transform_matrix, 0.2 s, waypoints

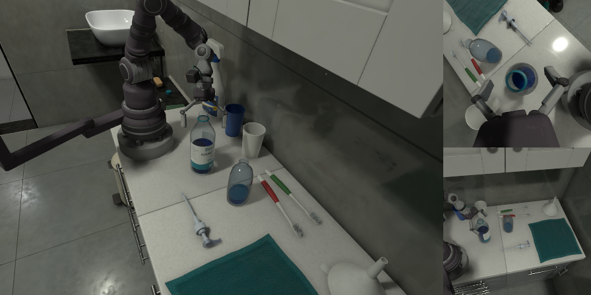R 214 40 150, 40 -40 -82, -75 -66 -5, 92. Camera 597 -366 542, -48 61 -63, 75 66 7
matrix: 0.525 -0.749 0.405 0.214 -0.636 -0.661 -0.398 0.040 0.565 -0.049 -0.823 0.150; gripper: 0.092

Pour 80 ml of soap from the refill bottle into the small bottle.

matrix: 0.466 -0.850 0.245 0.204 -0.754 -0.526 -0.393 0.054 0.463 -0.001 -0.886 0.122
